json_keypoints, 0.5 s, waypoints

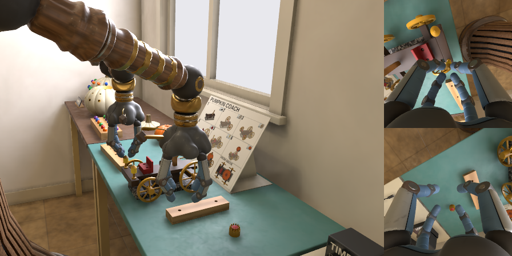R 493 -539 148, 0 1 -100, 93 38 0, 65, tips 0 -42 179, 43 0 179, 0 43 179, -43 0 179. L 420 -193 140, 1 -1 -100, -87 -50 0, 23, tips 0 22 178, 22 0 178, 0 -21 178, -22 0 178. Base. Camera 196 -1237 546, 39 87 -29, 91 -40 3
{"right": {"points": [493.1, -539.4, 268.0, 453.3, -554.9, 148.0, 532.5, -522.7, 148.0], "thumb": [0.0, -42.1, 178.9], "index": [43.4, 0.4, 179.4], "middle": [-0.3, 43.0, 179.0], "ring": [-42.8, 0.1, 178.6]}, "left": {"points": [419.1, -192.1, 259.6, 401.0, -203.6, 139.6, 438.7, -182.1, 139.7], "thumb": [0.0, 21.9, 177.7], "index": [22.0, 0.1, 178.4], "middle": [-0.3, -21.0, 178.2], "ring": [-22.1, -0.2, 178.5]}, "base": [0.0, 0.0, 0.000]}

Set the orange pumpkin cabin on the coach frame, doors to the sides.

{"right": {"points": [493.7, -539.0, 268.3, 454.0, -554.4, 148.3, 532.9, -522.4, 148.4], "thumb": [0.0, -41.8, 178.3], "index": [43.3, 0.4, 179.4], "middle": [0.4, 42.6, 178.3], "ring": [-43.2, 0.2, 178.6]}, "left": {"points": [489.4, -94.4, 277.4, 443.3, -116.9, 157.5, 535.8, -73.4, 157.3], "thumb": [0.0, 53.2, 178.6], "index": [52.6, 0.0, 178.6], "middle": [-0.3, -52.7, 178.4], "ring": [-52.8, 0.0, 178.6]}, "base": [0.4, -0.8, -0.001]}
